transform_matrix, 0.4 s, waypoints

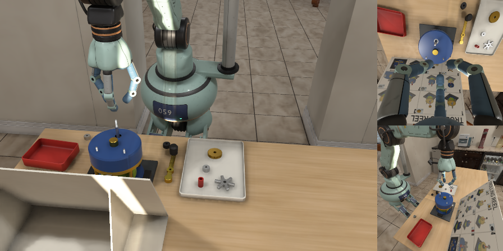R 559 23 256, 0 0 -100, 31 95 0, 32, tips 0 -24 146, 21 12 147, -21 12 147. Base. Camera 1197 334 661, -80 -18 -57, -22 98 0
matrix: -0.949 0.314 -0.003 0.559 0.314 0.949 -0.004 0.023 0.001 -0.005 -1.000 0.256; gripper: 0.032; thumb: 0.000 -0.024 0.146; index: 0.021 0.012 0.147; middle: -0.021 0.012 0.147
base: 0.000 0.000 0.000

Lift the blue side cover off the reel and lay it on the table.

matrix: -0.918 0.396 -0.004 0.567 0.396 0.918 -0.012 0.006 -0.002 -0.013 -1.000 0.200; index: 0.021 0.012 0.146; middle: -0.021 0.012 0.146
